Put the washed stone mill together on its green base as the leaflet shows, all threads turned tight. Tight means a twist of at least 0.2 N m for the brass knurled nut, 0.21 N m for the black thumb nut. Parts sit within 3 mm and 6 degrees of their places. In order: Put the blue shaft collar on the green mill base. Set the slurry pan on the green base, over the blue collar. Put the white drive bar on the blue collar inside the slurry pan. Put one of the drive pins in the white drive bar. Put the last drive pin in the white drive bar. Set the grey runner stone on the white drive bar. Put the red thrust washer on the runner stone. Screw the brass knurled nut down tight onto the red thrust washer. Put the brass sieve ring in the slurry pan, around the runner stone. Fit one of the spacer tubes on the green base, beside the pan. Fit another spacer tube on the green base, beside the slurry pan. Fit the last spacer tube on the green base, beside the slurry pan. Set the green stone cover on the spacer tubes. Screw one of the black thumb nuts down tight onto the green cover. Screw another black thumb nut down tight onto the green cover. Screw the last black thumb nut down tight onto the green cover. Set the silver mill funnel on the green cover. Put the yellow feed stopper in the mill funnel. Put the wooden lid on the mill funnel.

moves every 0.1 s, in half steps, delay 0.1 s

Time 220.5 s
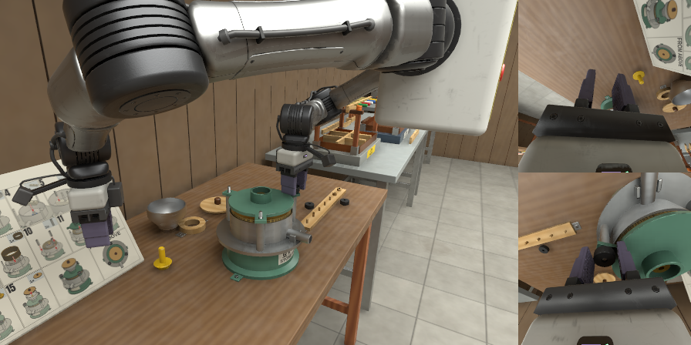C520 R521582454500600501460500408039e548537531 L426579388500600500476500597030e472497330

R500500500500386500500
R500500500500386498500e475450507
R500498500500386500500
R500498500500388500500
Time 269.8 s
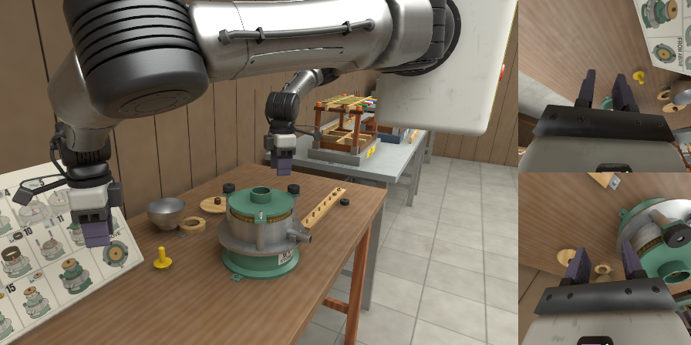C520 R517579482499600500534501406051e553510552 L426579388500600500476500597030e472497330

R555518540500436500500
R555518540500438498500
R555520540502438500500e537478531
R558520541502436500500e539478529
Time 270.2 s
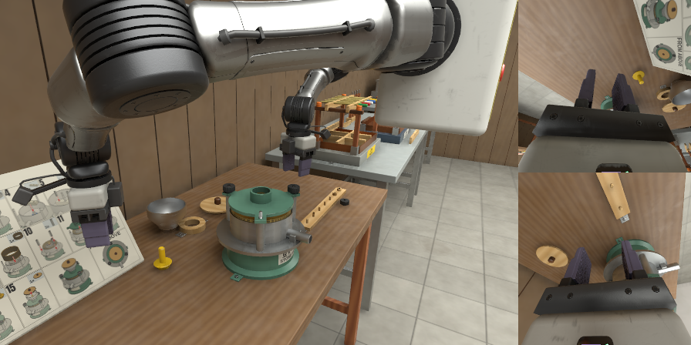C520 R529583491499600500573501432051e562507559 L426579388500600500476500597030e472497330

R558520541502436500500e543482530
R558522541500436498500
R555524540500436498500
R555524540502438500500e550498524
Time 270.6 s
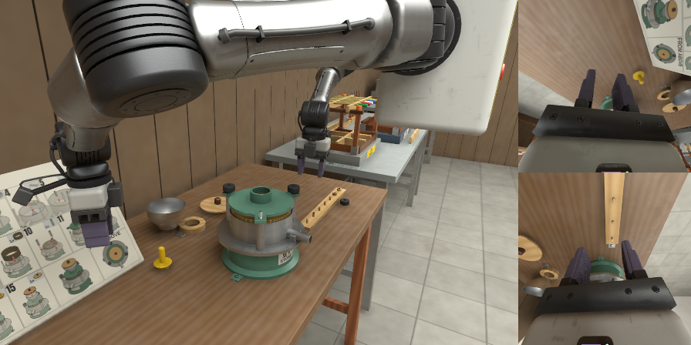C520 R541588499499600500596501473051e571503565 L426579388500600500476500597030e472497330

R555524540502436500500e573522528
R557526539500436500500e594538528
R558530541500436500500e593530524
R556532542502438500500e587526517
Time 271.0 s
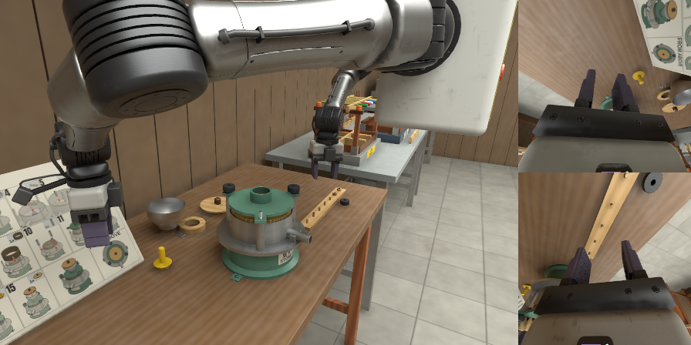C520 R553593508499600500598501520051e589509571 L426579388500600500476500597030e472497330

R553532540502436500500e588524512
R555536540500436500500e588518508
R557540539500436500500e589518504
R555548540502438500500e578518500
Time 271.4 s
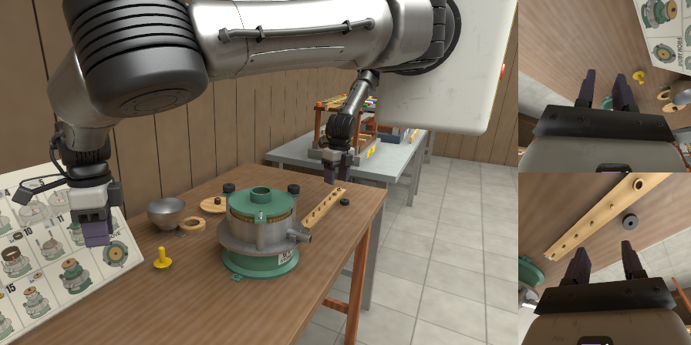C520 R565601517499600500578501563051e608513573 L426579388500600500476500597030e472497330

R548552535502444500500e556516496
R532544526500462500500e536512497
R517530513500480500500e520512496
R507518505500492500500
